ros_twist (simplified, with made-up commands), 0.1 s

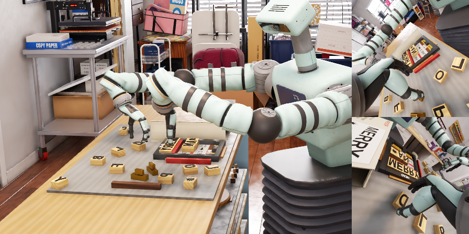R 608 -197 50, 0 0 -100, -46 89 1, 53, tips 13 6 105, 18 72 106, 3 72 106. L 580 75 122, 0 1 -100, 36 93 0, 53, tips 13 -6 105, 18 -72 105, 4 -72 105. Base. Camera 1063 1618 617, -30 -92 -26, -95 32 -3

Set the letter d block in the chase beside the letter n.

right_twist: {linear: {x: -0.001, y: 0.001, z: -0.034}, angular: {x: 0.00, y: 0.00, z: 0.00}}
right_gripper: {position: 0.052}
right_thumb: {thumb_x: -0.001, thumb_y: 0.015, thumb_z: 0.000}
right_index: {index_x: 0.000, index_y: -0.016, index_z: 0.000}
right_middle: {middle_x: 0.000, middle_y: -0.026, middle_z: 0.000}
left_twist: {linear: {x: 0.000, y: 0.000, z: 0.000}, angular: {x: 0.00, y: 0.00, z: 0.00}}
left_gripper: {position: 0.053}
left_thumb: {thumb_x: 0.000, thumb_y: 0.000, thumb_z: 0.000}
left_index: {index_x: 0.000, index_y: 0.000, index_z: 0.000}
left_middle: {middle_x: 0.000, middle_y: 0.000, middle_z: 0.000}
cmd_vel: {linear: {x: 0.000, y: 0.000}, angular: {z: 0.00}}
